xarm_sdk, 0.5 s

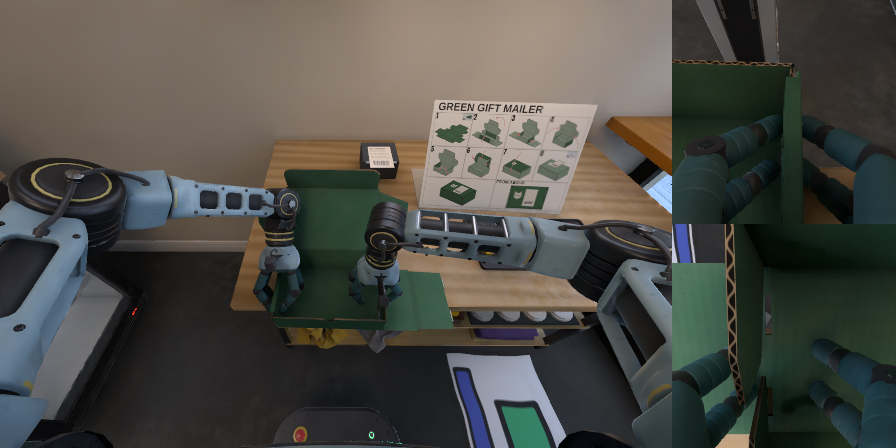R 387 -87 821, -7 0 -100, 2 100 0, 39, tips 19 -27 131, 19 28 131, -19 27 130, -19 -29 131. L 354 121 834, -69 2 -73, 2 100 1, 6, tips 19 15 129, 19 -7 130, -19 -11 128, -19 14 129. Base. Head 0 50. Camera 126 -2 1380, 64 0 -77, 0 -100 0
right.set_servo_cartesian([386.6, -87.0, 820.8, 179.9, -4.3, 178.9])
right.set_gripper_position(300)
right.move_thumb(18.9, -27.4, 130.7)
right.move_index(18.6, 28.1, 130.8)
right.move_middle(-18.6, 27.3, 130.5)
right.move_ring(-18.6, -28.7, 130.9)
left.set_servo_cartesian([354.3, 120.6, 834.3, 179.6, -43.4, 179.4])
left.set_gripper_position(44)
left.move_thumb(18.9, 15.4, 129.3)
left.move_index(18.6, -6.6, 129.9)
left.move_middle(-18.6, -10.6, 127.8)
left.move_ring(-18.6, 14.0, 129.0)
base.move(0.0, 0.0, 0.0)
head.move(0.0, 50.0)

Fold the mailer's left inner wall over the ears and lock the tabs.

right.set_servo_cartesian([387.8, -91.7, 830.6, 180.0, -2.2, 178.8])
right.set_gripper_position(302)
right.move_thumb(18.9, -27.9, 130.5)
right.move_index(18.6, 28.3, 130.7)
right.move_middle(-18.6, 28.2, 131.4)
right.move_ring(-18.6, -28.7, 131.5)
left.set_servo_cartesian([355.9, 120.7, 853.5, 179.5, -35.7, 179.2])
left.set_gripper_position(317)
left.move_thumb(18.9, 27.8, 130.4)
left.move_index(18.6, -32.4, 130.3)
left.move_middle(-18.6, -27.2, 129.8)
left.move_ring(-18.6, 28.1, 130.1)
base.move(0.0, 0.1, 0.0)
head.move(0.0, 49.9)
